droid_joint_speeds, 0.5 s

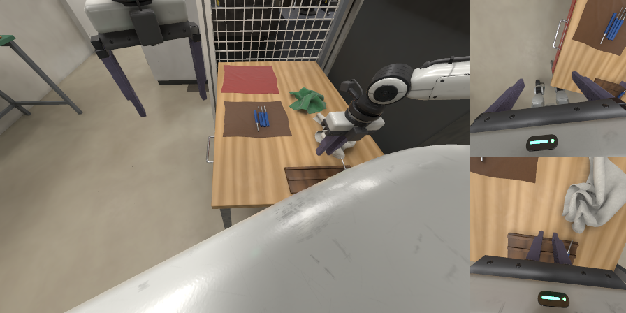R joints 31 110 -51 128 88 -61 50, 298 -456 932, 10 -4 -99, -40 -92 0, 24. L joints 115 0 -94 64 114 -98 65, 473 -41 1147, 0 0 -100, 0 -100 0, 128. Torso joints 403. Base. Head -26 54. Camera 135 -32 1362, 52 -25 -81, -44 -90 0

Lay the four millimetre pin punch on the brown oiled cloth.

[0.12, 0.70, -0.73, 0.35, -0.10, 0.72, -0.29, 0.81, 0.00, -0.01, 0.00, -0.01, 0.00, 0.00, -0.01, 0.00, 0.000, 0.000, 0.000, 0.000, 0.00, 0.00]
